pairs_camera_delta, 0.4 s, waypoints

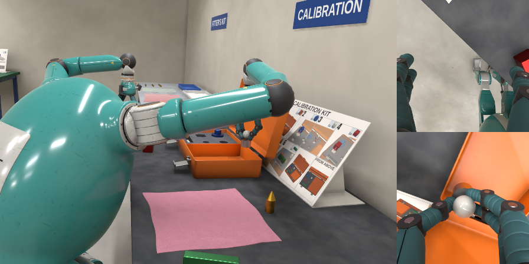R 173 12 1145, -7 97 25, -66 -23 71, 13, tips 0 -17 145, 12 12 146, -12 15 146. L -324 -83 1459, -7 97 25, 79 21 -58, 126, tips 0 75 145, 12 -74 147, -12 -74 147. Base. Camera 441, 7 -97 -25

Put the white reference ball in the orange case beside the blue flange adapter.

R: position x=-35 y=-40 z=+145 rotation rx=+0.2 ry=+0.0 rz=-0.1 grip=-13 thumb thumb_x=+0 thumb_y=+13 thumb_z=-6 index index_x=+0 index_y=-10 index_z=-4 middle middle_x=+0 middle_y=-12 middle_z=-5 | L: position x=+0 y=+0 z=+0 rotation rx=+0.0 ry=+0.0 rz=-0.1 | base forward=+0 left=+0 turn_left=+0.0
